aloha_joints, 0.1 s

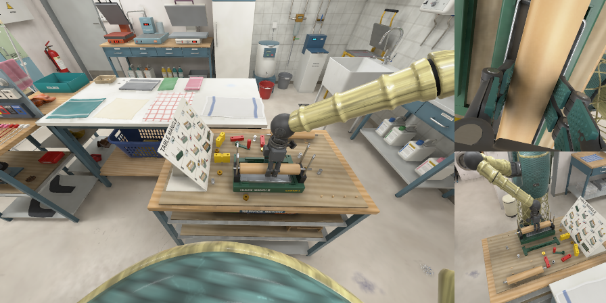R joints 128 28 40 121 -71 -50 -28, 615 -95 116, 0 1 -100, -99 -16 0, 49. Torso joints 662. Base. Camera 131 14 683, 69 12 -71, 17 -98 0
[2.226, 0.484, 0.702, 2.108, -1.243, -0.871, -0.483, 0.44, 0.662, 0.000, 0.000, 0.000]

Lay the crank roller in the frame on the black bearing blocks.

[2.216, 0.488, 0.705, 2.110, -1.258, -0.871, -0.475, 0.27, 0.663, 0.000, 0.000, 0.000]
